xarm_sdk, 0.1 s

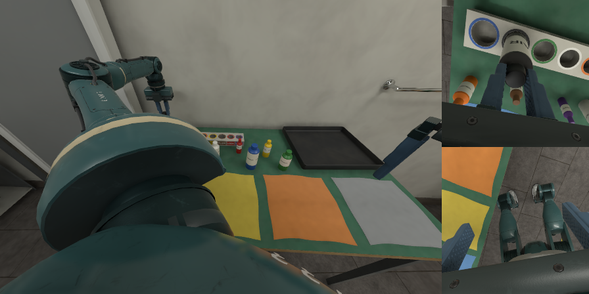R 352 15 349, 0 0 -100, 0 -100 0, 110. L 155 775 171, -1 1 -100, 87 -49 -1, 23. Base. Head 60 41. Camera 71 73 520, 37 65 -66, 87 -50 0
right.set_servo_cartesian([352.2, 15.1, 349.2, -180.0, 0.0, -0.1])
right.set_gripper_position(850)
left.set_servo_cartesian([155.4, 774.7, 171.0, -179.5, -0.1, 60.6])
left.set_gripper_position(181)
base.move(0.0, 0.0, 0.0)
head.move(60.3, 41.2)

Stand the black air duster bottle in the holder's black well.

right.set_servo_cartesian([352.4, 15.2, 349.2, -180.0, 0.0, 0.0])
left.set_servo_cartesian([154.5, 775.2, 165.0, -179.5, -0.1, 60.6])
left.set_gripper_position(3)
base.move(0.1, -0.1, 0.0)
head.move(60.1, 41.2)
